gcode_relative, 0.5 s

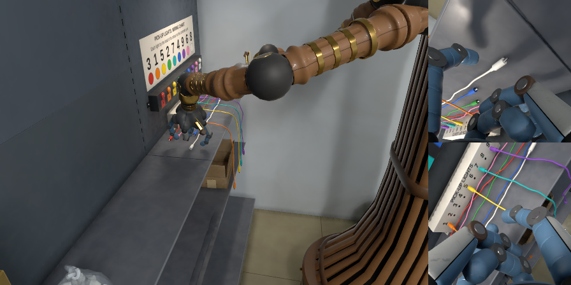R 700 -219 1132, 65 -33 -68, -66 19 -73, 0, tips 0 28 136, 17 0 179, 0 -25 92, -17 0 179. L 804 111 1035, 18 -31 -94, 5 95 -30, 0, tips 0 -24 138, 54 0 179, 0 23 91, -54 0 179. Base. Camera 398 1190 1641, 24 -84 -48, -97 -24 -5

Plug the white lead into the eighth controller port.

T1 G91 G1 X5.5 Y9.6 Z8.8 A-0.3 B0.4 C0.5 S0.0
T2 G91 G1 X-0.3 Y0.1 Z0.3
T2 M100 (thumb) 0.0 0.0 -1.8
